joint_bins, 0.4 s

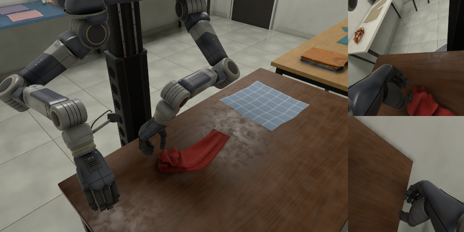R joints 89 60 -88 103 53 -62 13, 465 -383 252, 0 0 -100, 100 0 0, 28, tips 15 25 124, 21 69 125, 4 68 125, -12 69 122, -28 71 109. L joints -11 53 -66 72 69 -85 -60, 336 -145 200, 13 15 -98, 66 73 20, 22, tips 15 -29 124, 21 -65 126, 4 -65 125, -12 -65 122, -28 -68 109. Torso joints 609. Base. Camera 927 -499 835, -65 47 -59, 60 80 -1

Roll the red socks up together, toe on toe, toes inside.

128 128 128 128 128 128 128 76 128 128 128 128 128 128 128 128 128 128 128 128 128 128 128 129 124 127 125 127 132 124 83 128 133 128 128 123 129 128 122 128 128 122 128 128 122 128 128 128 128 128
